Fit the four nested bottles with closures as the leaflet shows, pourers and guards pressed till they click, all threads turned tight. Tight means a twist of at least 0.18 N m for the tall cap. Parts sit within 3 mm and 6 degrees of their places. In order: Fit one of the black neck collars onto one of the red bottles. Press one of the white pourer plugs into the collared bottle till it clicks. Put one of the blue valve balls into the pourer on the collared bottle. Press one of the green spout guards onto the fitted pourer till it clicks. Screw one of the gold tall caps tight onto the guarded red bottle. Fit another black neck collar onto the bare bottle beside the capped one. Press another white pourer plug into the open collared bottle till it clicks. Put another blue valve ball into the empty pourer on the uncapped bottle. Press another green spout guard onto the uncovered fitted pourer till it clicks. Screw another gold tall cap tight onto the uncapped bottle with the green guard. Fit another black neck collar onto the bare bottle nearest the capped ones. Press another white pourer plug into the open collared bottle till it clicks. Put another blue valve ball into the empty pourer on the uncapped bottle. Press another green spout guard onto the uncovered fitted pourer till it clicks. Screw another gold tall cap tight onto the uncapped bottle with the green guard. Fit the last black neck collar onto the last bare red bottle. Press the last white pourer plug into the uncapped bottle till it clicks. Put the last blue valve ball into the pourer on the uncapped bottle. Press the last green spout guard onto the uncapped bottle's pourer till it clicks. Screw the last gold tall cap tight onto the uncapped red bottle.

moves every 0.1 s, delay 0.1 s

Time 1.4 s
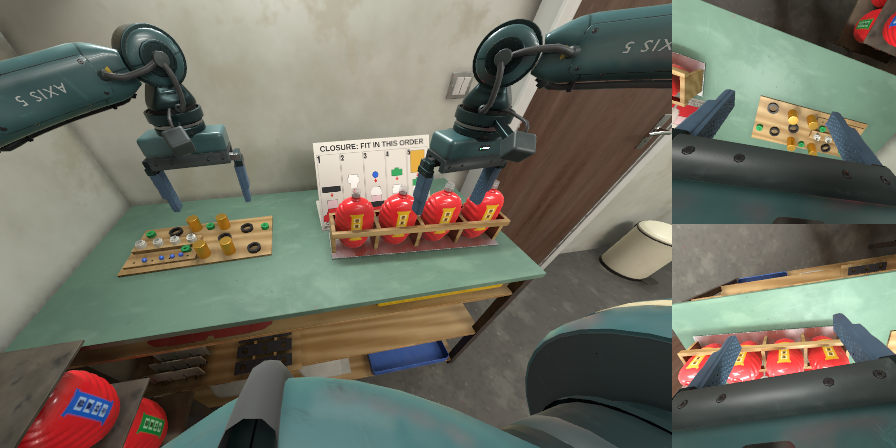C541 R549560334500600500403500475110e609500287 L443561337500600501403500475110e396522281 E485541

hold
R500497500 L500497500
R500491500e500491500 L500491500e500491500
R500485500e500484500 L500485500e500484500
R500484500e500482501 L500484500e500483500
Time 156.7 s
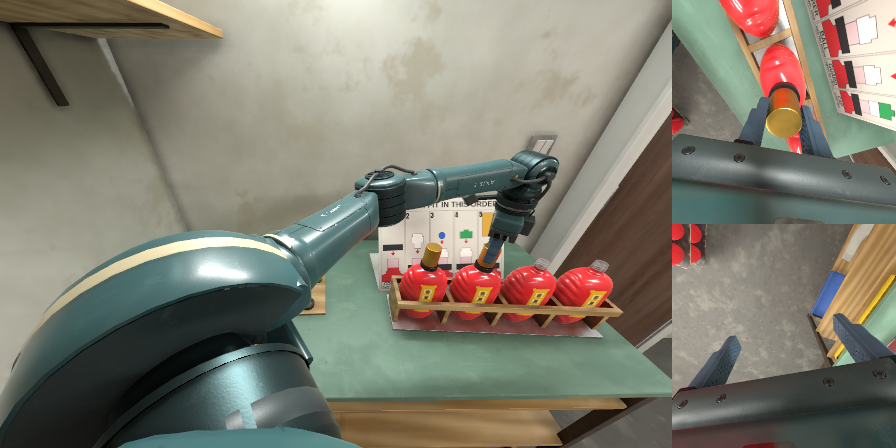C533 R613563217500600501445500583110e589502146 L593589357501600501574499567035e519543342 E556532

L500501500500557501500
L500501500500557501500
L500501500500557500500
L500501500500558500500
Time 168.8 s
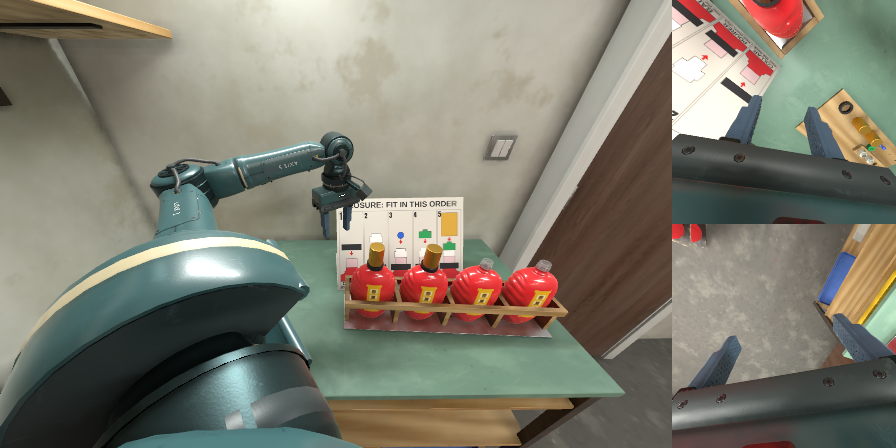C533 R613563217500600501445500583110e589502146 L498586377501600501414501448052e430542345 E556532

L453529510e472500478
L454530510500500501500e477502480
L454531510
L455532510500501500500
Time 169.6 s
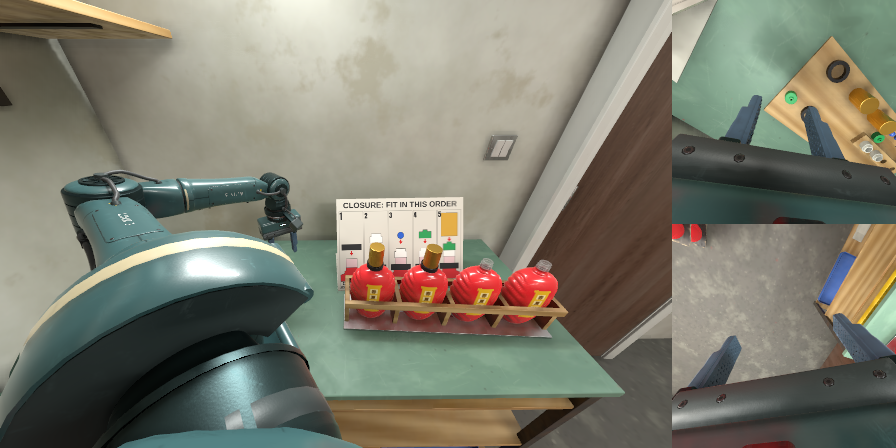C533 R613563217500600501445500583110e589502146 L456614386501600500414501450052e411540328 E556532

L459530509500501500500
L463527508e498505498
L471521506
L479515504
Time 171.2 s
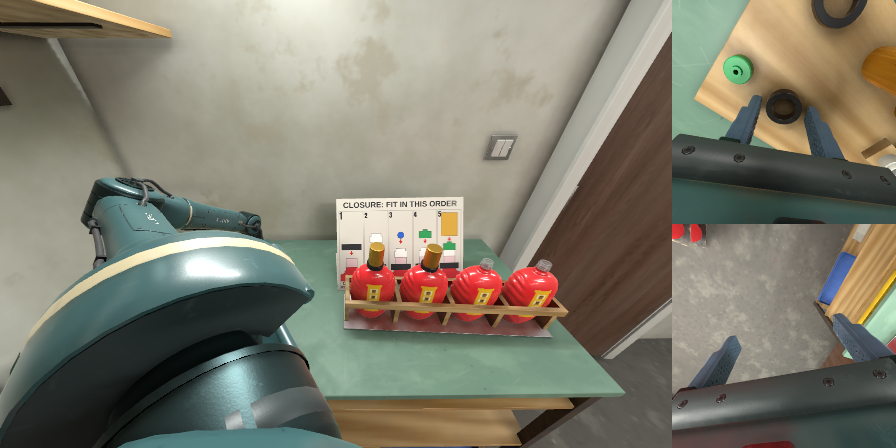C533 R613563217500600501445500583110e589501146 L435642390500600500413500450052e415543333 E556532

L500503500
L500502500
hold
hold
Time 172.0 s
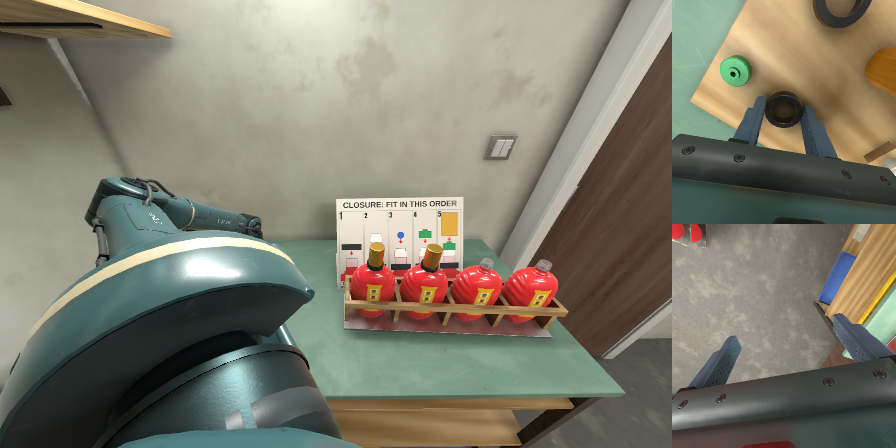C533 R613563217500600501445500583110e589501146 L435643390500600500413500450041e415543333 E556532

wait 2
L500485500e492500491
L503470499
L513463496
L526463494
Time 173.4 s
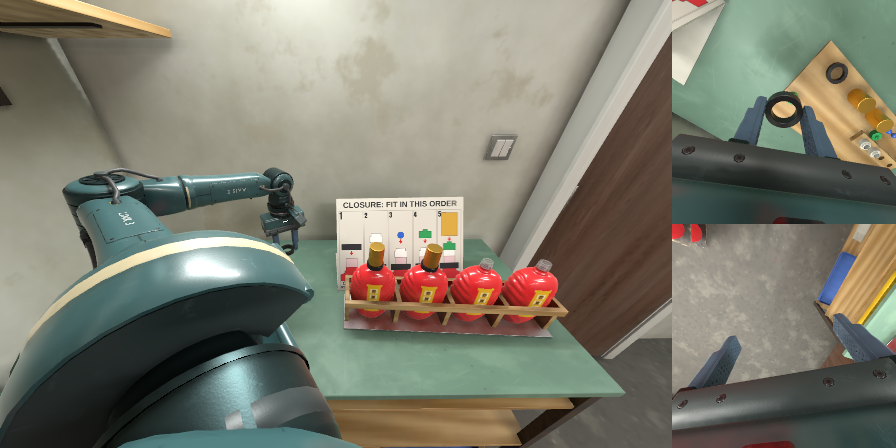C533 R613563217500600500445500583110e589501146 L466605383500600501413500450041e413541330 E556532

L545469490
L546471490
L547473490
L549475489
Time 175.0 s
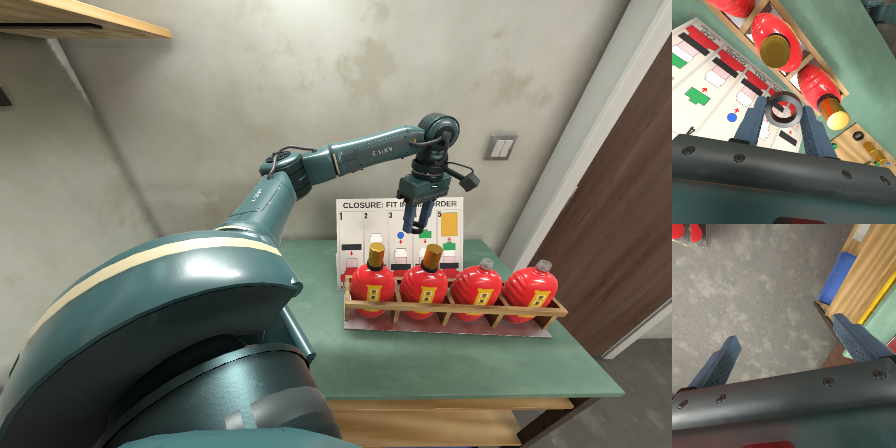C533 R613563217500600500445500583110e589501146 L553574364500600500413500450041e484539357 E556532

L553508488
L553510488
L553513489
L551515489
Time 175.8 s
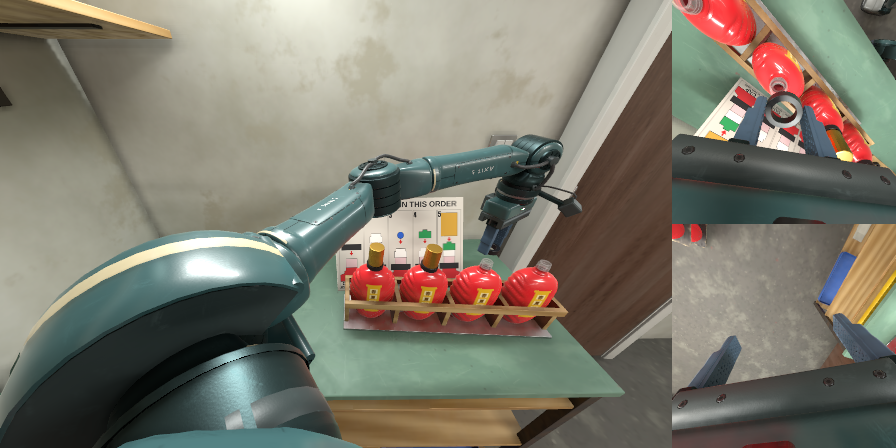C533 R613563217500600500445500583110e589501146 L592583355500600500413500450041e520540341 E556532

L500507501
hold
hold
hold
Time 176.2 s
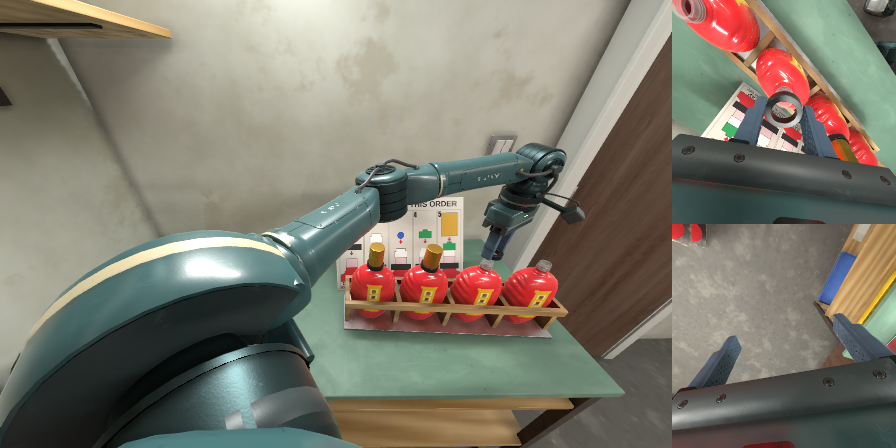C533 R613563217500600501445500583110e589501146 L593586355500600500413500450041e520541341 E556532

L500501500
L499503500
L499505500
L500506500
L500506500
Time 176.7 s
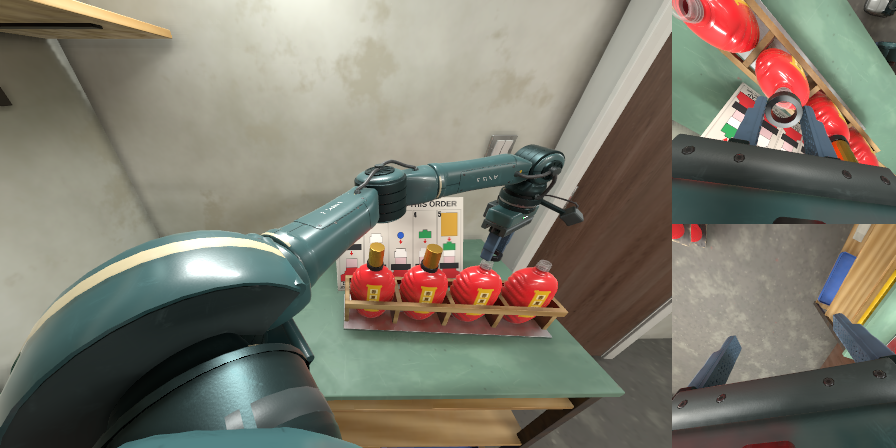C533 R613563217500600501445500583110e589501146 L593587355500600500413500450041e519542342 E556532

L500505500
L500505500
L500505500
L500506500
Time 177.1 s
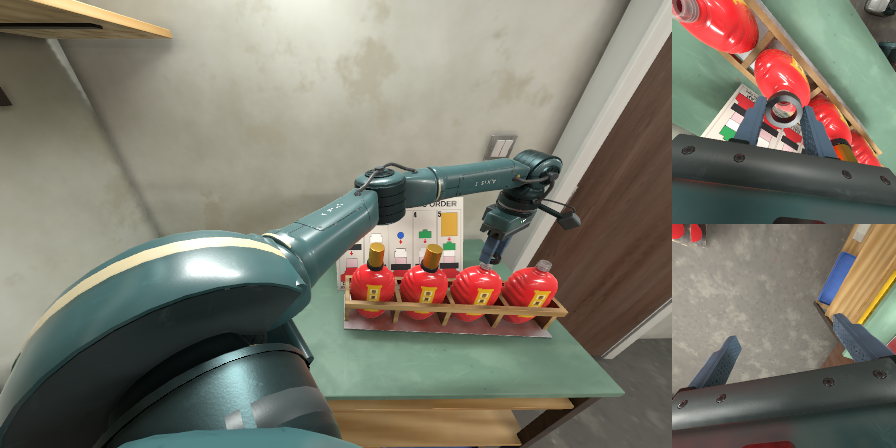C533 R613563217500600501445500583110e589501146 L593590355500600500413500450041e519543342 E556532

L500505500
L500505500
L500505500
L500506500
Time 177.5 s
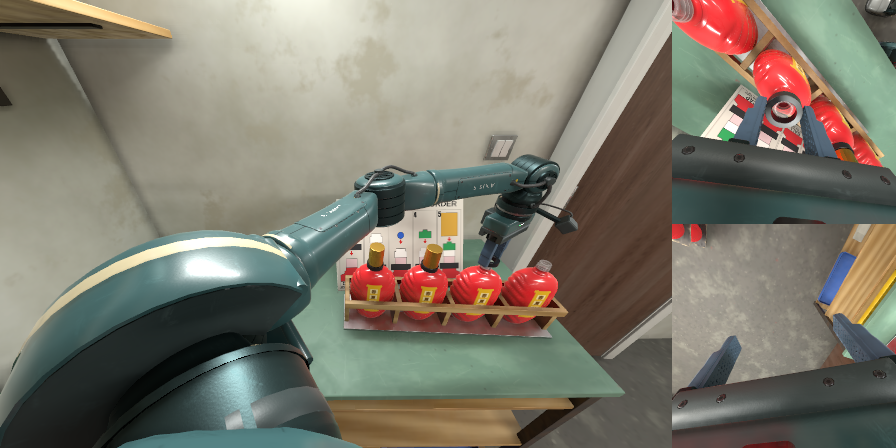C533 R613563217500600501445500583110e589501146 L593592355500600500413500450041e519544342 E556532

L500506500
L500506500
L500505500
L500505501
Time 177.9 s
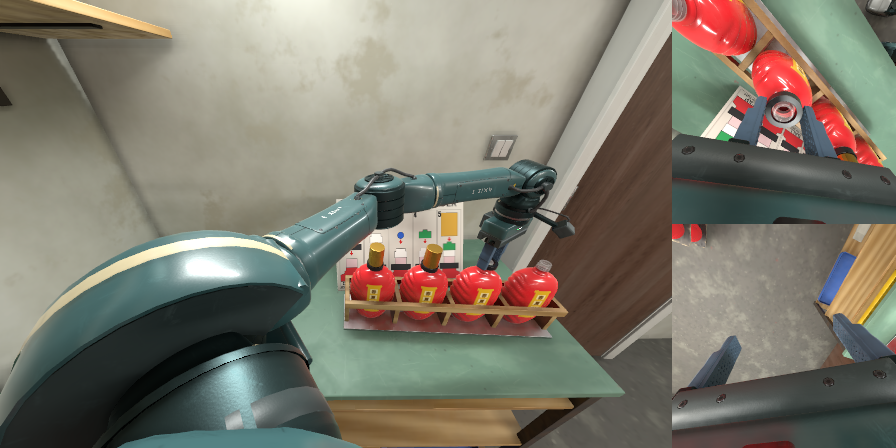C533 R613563217500600501445500583110e589501146 L593594355500600500413500450041e519545342 E556532

L500505501
L500505500
L500505500
L500504500
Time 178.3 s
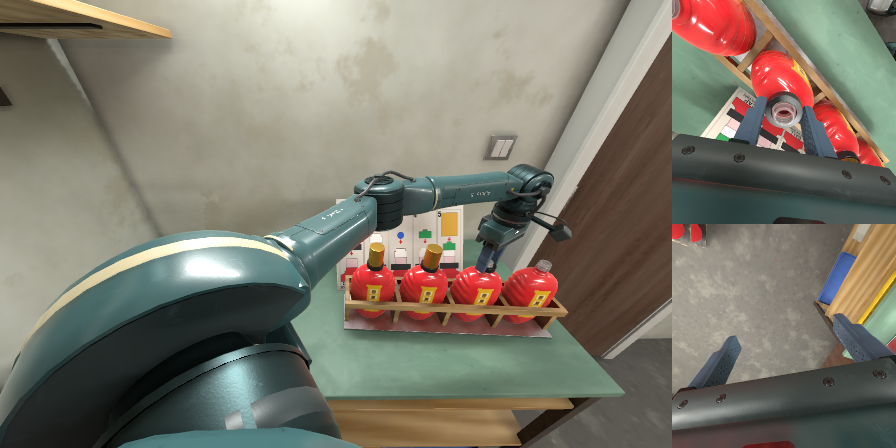C533 R613563217500600501445500583110e589501146 L593596355500600500413500450041e519546342 E556532

hold
L500501500
hold
hold
L500500500500500500511
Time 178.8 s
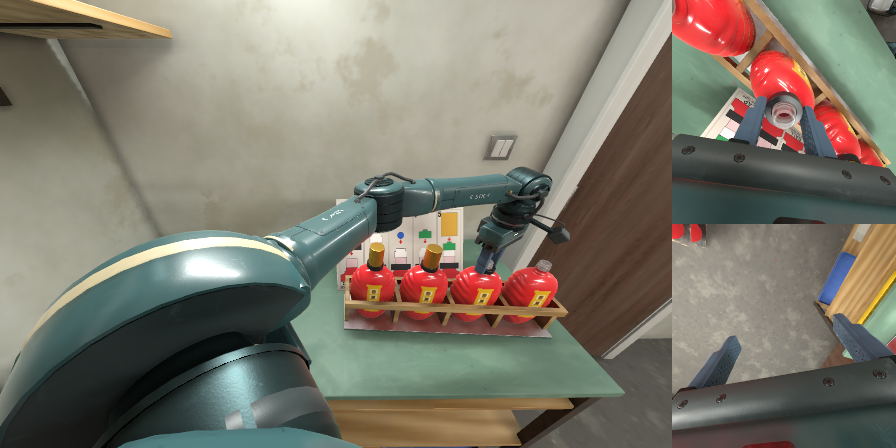C533 R613563217500600501445500583110e589501146 L593597355500600500413500450041e519546342 E556532

hold
hold
hold
L500490500
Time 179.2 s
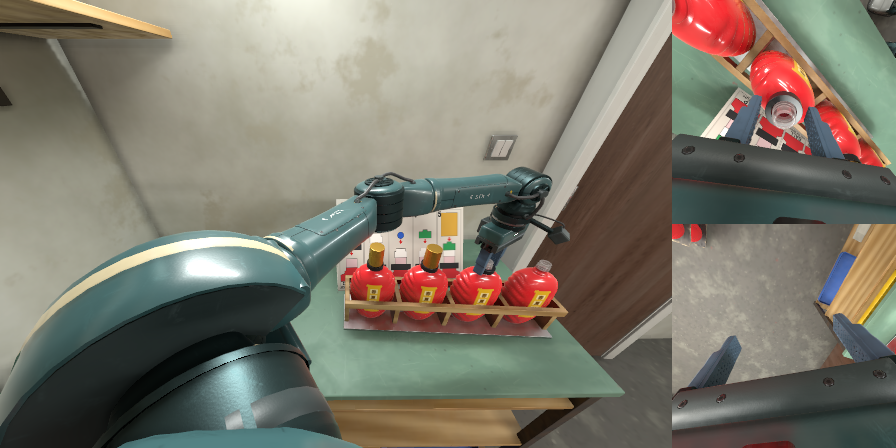C533 R613563217500600501445500583110e589501146 L593597355500600500413500450052e519546342 E556532

L500474500
L492462500500500499473
L477462502
L462468505
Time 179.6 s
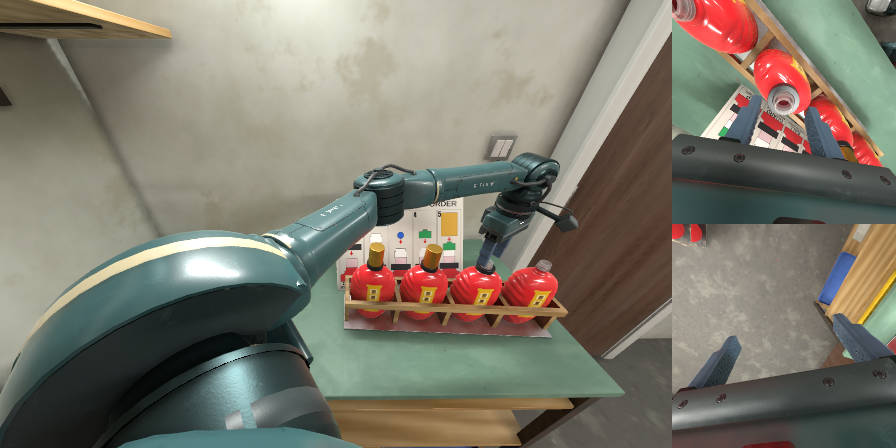C533 R613563217500600501445500583110e589501146 L590586355501600500413501451047e514541345 E556532

L453475506
L449480506
L446485505500499501500e449494518
L444489506
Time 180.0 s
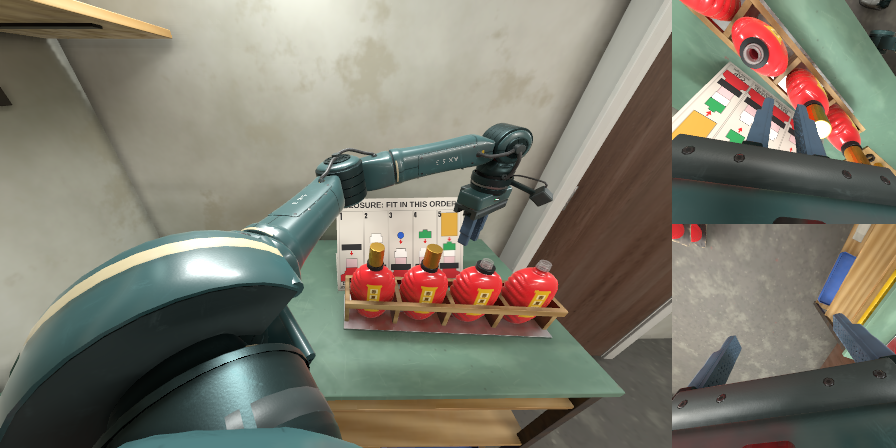C533 R613563217500600501445500583110e589501146 L574577357501600500413501451025e500539352 E556532

L443493506
L444496506
L443499506
L443502507
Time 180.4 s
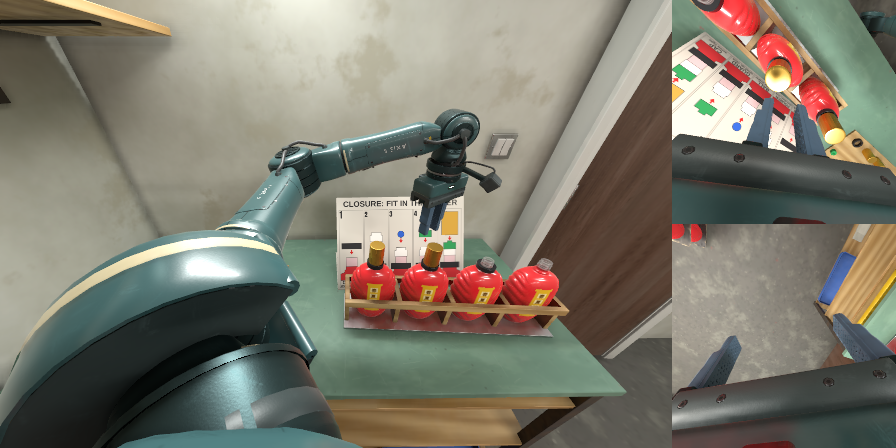C533 R613562217500600501445500583110e588501146 L547572360501600501414501450025e472538357 E556532

L443503506
L444505506
L444506506500499501500
L444508507e447501483
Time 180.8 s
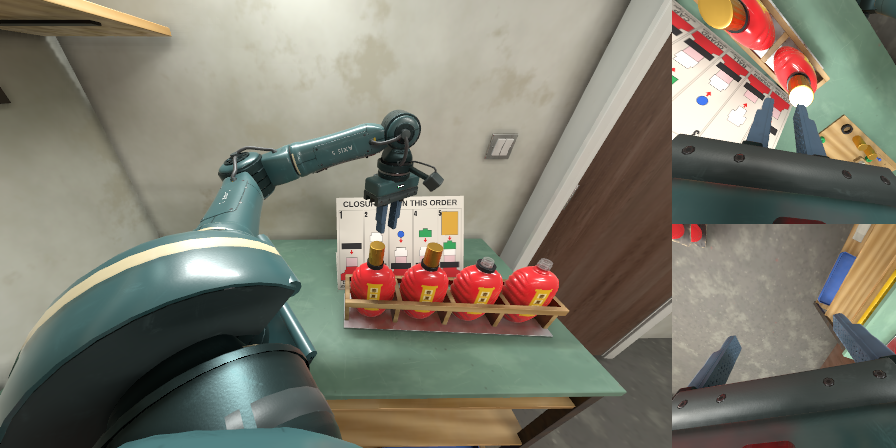C533 R613562217500600501445500583110e588501146 L527573362501600501414501450025e454540355 E556532

L445509506
L446510506
L445512506
L445512507499499500500
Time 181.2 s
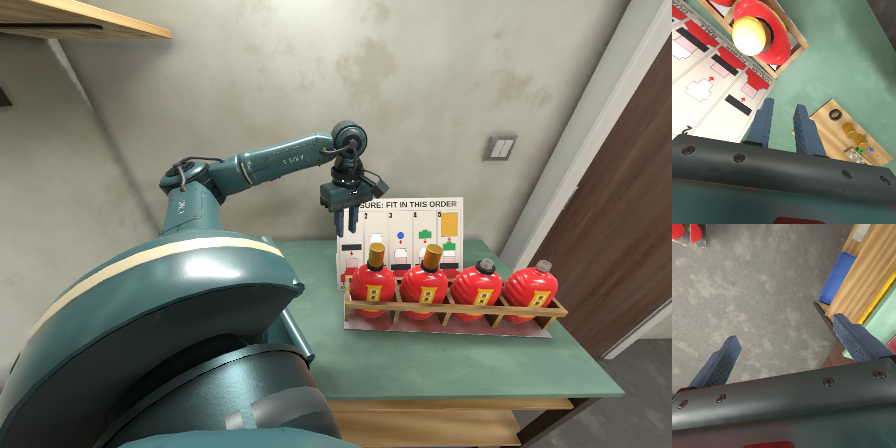C533 R613563217500600501445500583110e589502146 L500579365500600501414501449025e427542343 E556532

L446514506
L446515506e464502466
L446516506e467503464
L447517506e472503465
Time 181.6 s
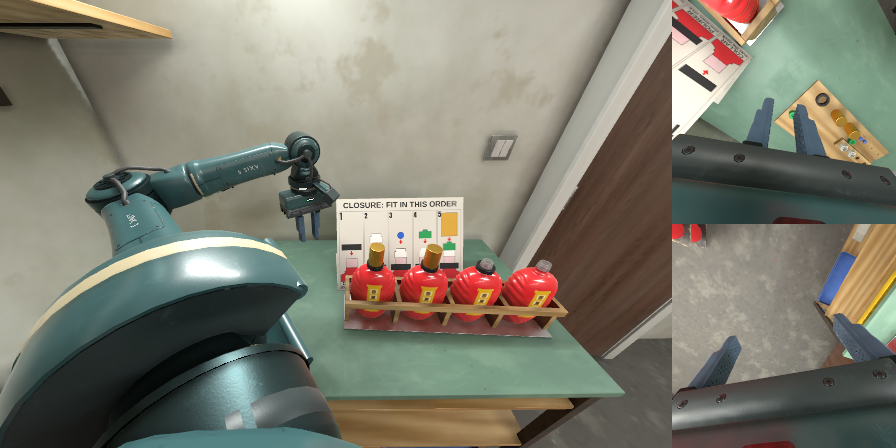C533 R613563217500600501445500583110e589501146 L477585368501600500414501448025e411543328 E556532

L447518506
L447518506
L447519506501499501500
L448520506e486502472
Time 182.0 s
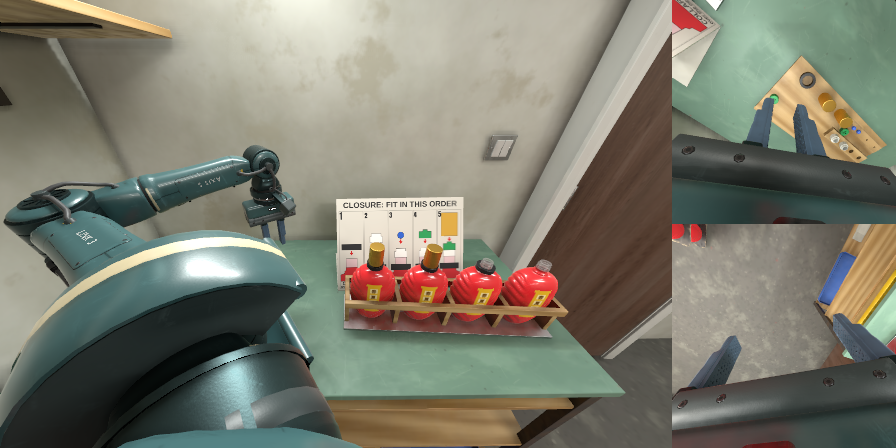C533 R613563217500600501445500583110e589501146 L458591370501600500414501448025e404542317 E556532

L448521506500499500500e489504476
L449522506e491504480
Re501500500 L449522506e494504483
L449523506e495504485
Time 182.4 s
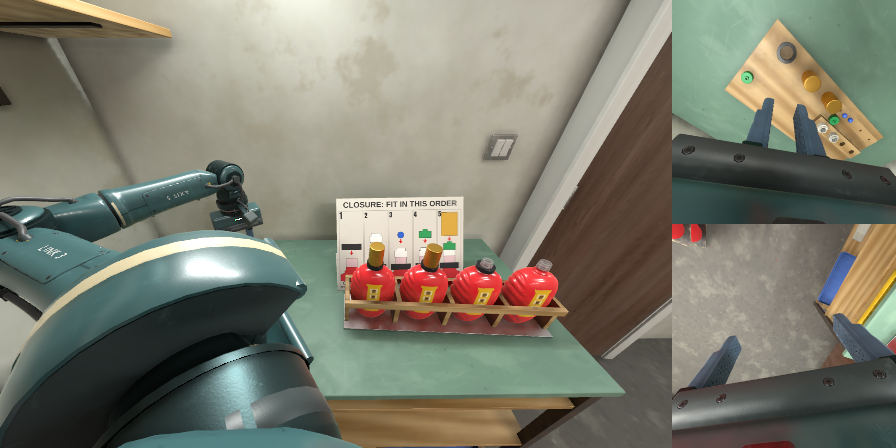C533 R613562217500600501445500583110e589501146 L436600373501600500415501447025e399543307 E556532

L449524506e497504490
Re501501500 L450525506e498507494
L450525506e500509498
L451526506e501509501
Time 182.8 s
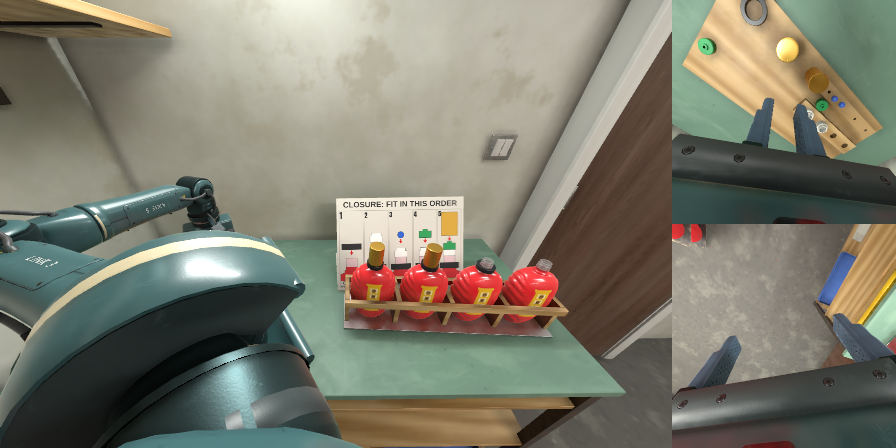C533 R613563217500600501445500583110e589502146 L411612376501600500415501447025e398547302 E556532

L451527506500499501500e502510504
Re498500501 L454526506
L457523505
L465520504501500500500
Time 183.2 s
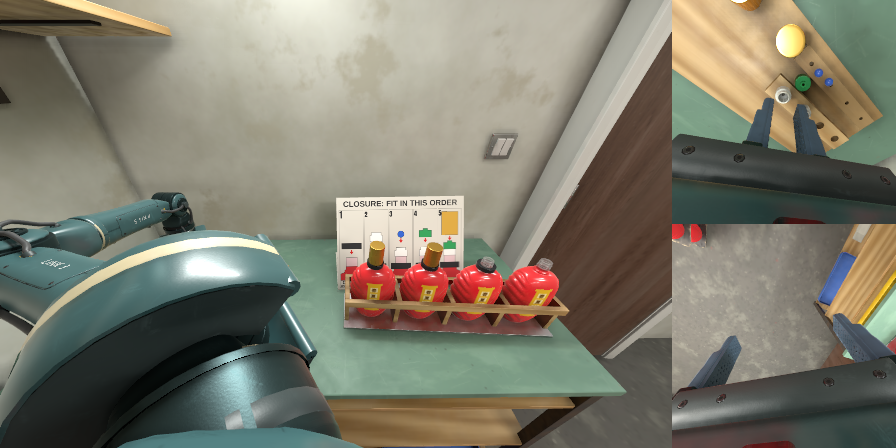C533 R613562217500600501445500583110e589501146 L391623378500600500416500446025e399551306 E556532

L473517503
L484510503
L493504501
hold
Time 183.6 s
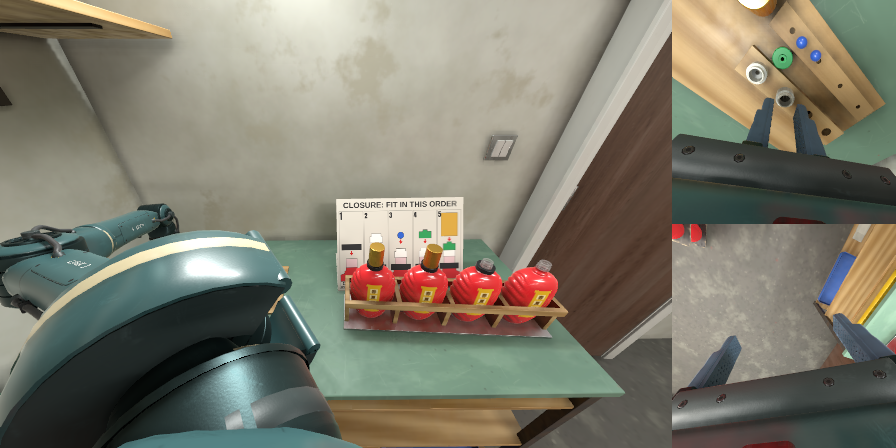C533 R613563217500600501445500583110e589501146 L381629379501600501416501446025e401554309 E556532

hold
L500506500e501507501
L499513500
L499516500
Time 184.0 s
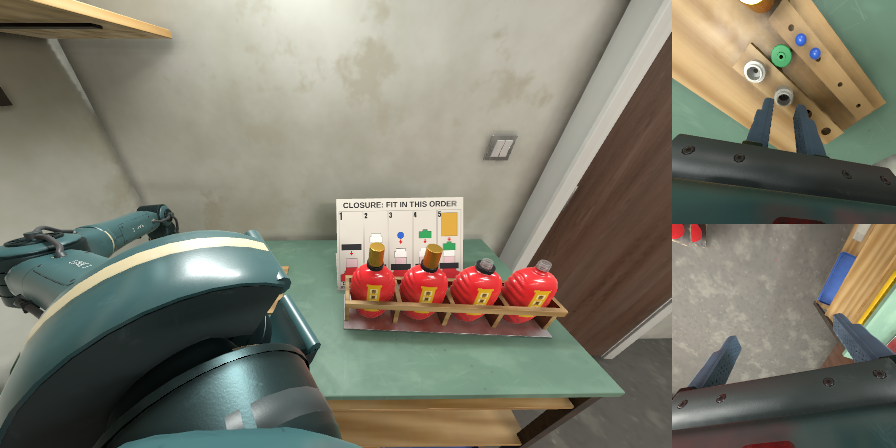C533 R613563217500600501445500583110e589501146 L381631379500600501416501446025e401556309 E556532

L500513501
L501509501
L501506500
L500504500
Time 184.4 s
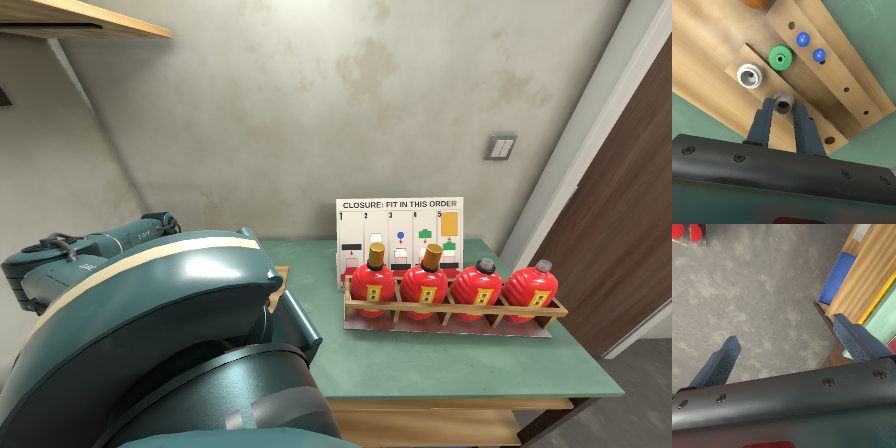C533 R613563217500600501445500583110e589501146 L381636379500600501416501446025e402558310 E556532

L499503500
hold
hold
L501500500500500500488
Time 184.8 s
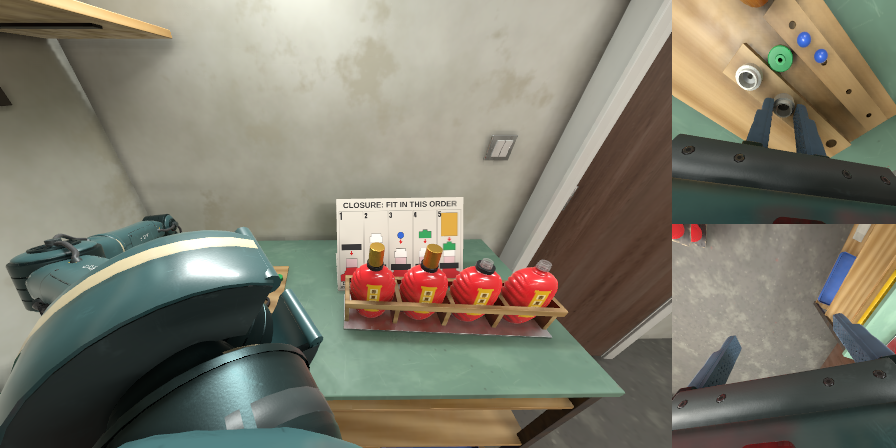C533 R613563217500600501445500583110e589501146 L381637379500600501416501446025e402558311 E556532

hold
hold
hold
hold
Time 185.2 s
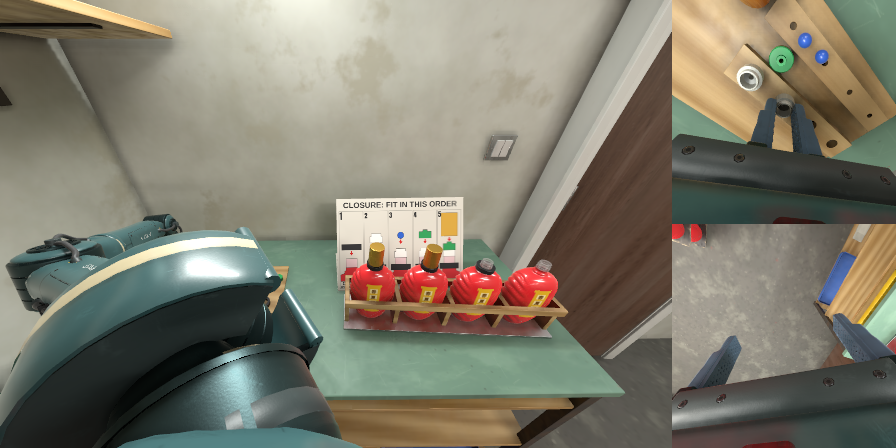C533 R613563217500600501445500583110e589501146 L381637379500600501416501446019e402558311 E556532

hold
L499480500
L502460499
L514454498500499500500e491478487
L527460497500498500500e492482486
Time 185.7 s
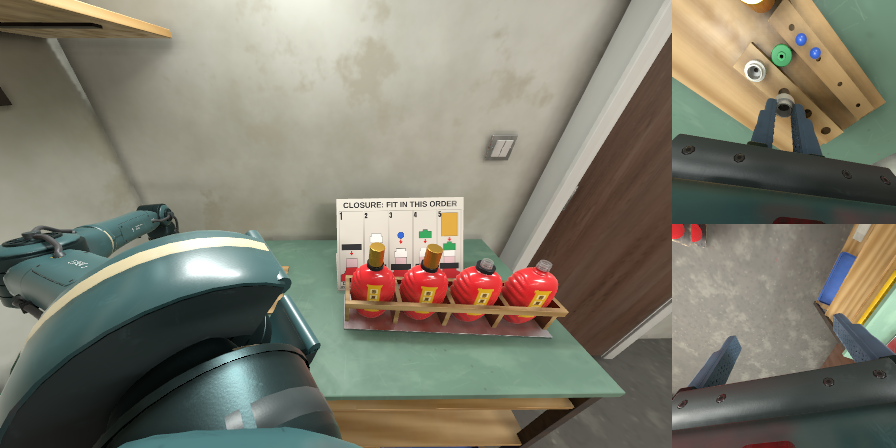C533 R613563217500600501445500583110e589501146 L383624379500600501416501446019e400551307 E556532

L537465496499497500500e494484486
L543467495499496500500e496486489
Re501499500 L546468495500495500500
L547471495500495499500
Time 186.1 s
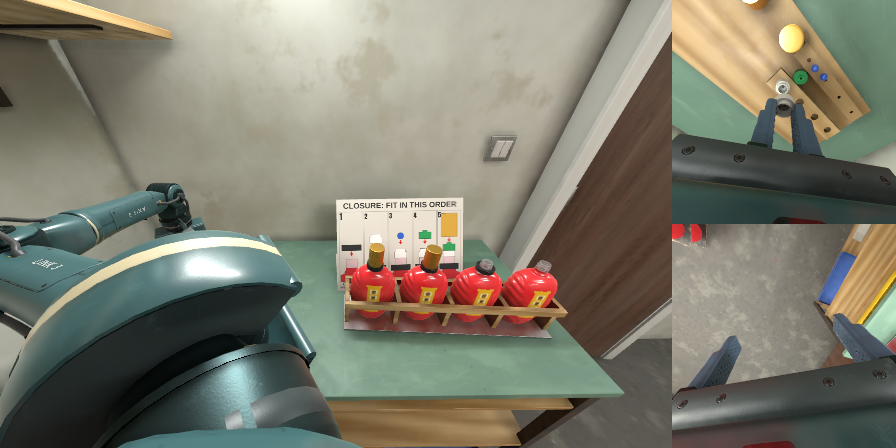C533 R614564217500600500445500583110e589502146 L400611377499600501419500441019e398547302 E556532

L548474494500495499500
L549474494500495499500
L549476495500496500500
L550477495499496500500
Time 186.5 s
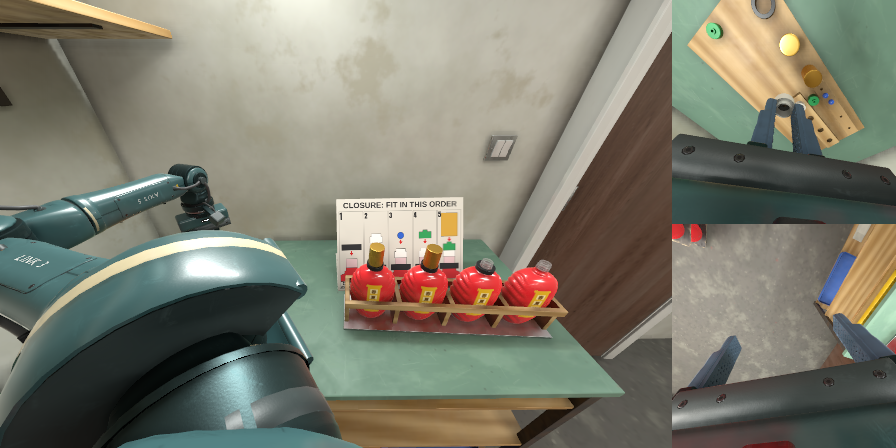C533 R613563217500600501445500583110e589502146 L420599375500600501423501436019e398542302 E556532

L551479495499495499500
L551480494500495499500
L551480494500496499500e508499520
L551481494500496500500e510502524
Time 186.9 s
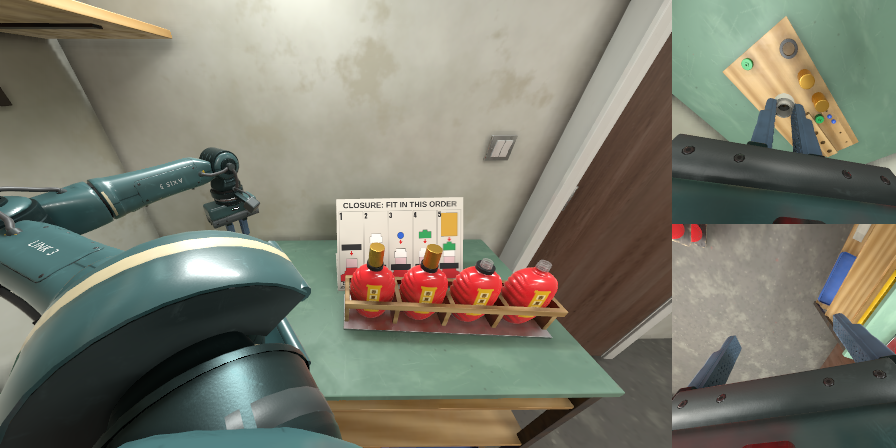C533 R613563217500600500445500583110e589501146 L442590372500600501428501431019e400539309 E556532

L552482495500495500500
L553483495500495499500
L552484494499495499500
L552485494499495500500
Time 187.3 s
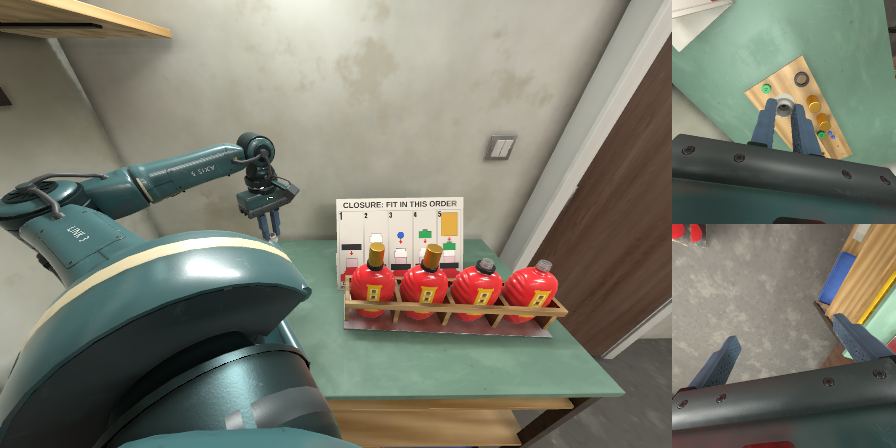C533 R613563217500600501445500583110e589501146 L464582370500600501433501426019e407539322 E556532

L553486494500495500500
L553487494500496500500
L553487494500496500500
L553488494500495499500
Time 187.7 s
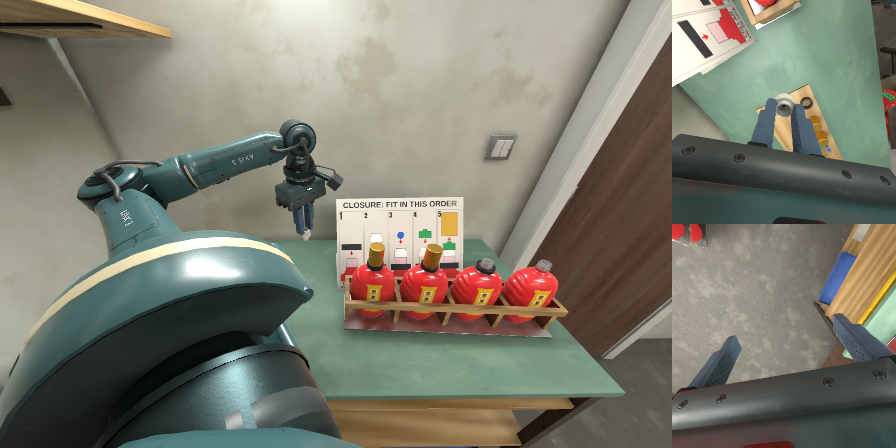C533 R613563217500600500445500583110e589501146 L486576367500600500438500422019e420540338 E556532

L554490494500495499500
L554491494500495500500
L554491494500495500500
Re500500499 L554492494500495499500e550501522
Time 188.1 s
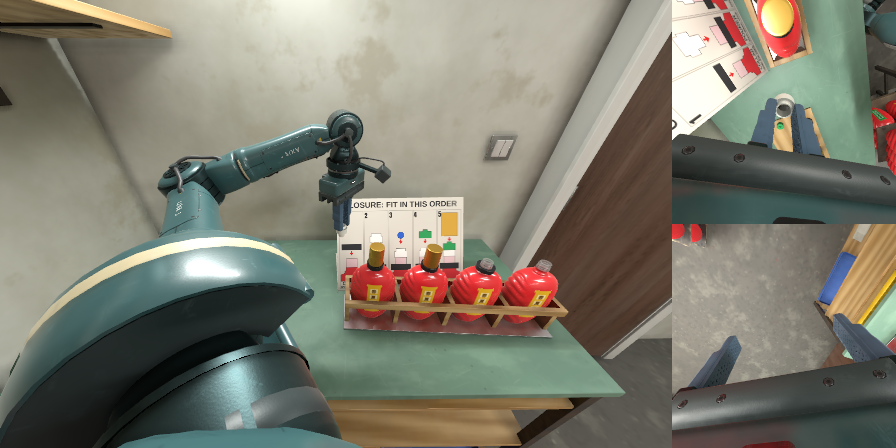C533 R613563217500600500445500583110e589501146 L509572364500600500444500417019e440542351 E556532

L554494494501496499500e551499518
L554495494501496500500e552499514
L555497494500496500500e553498510
Re500500500 L555497494500495500500e551490506
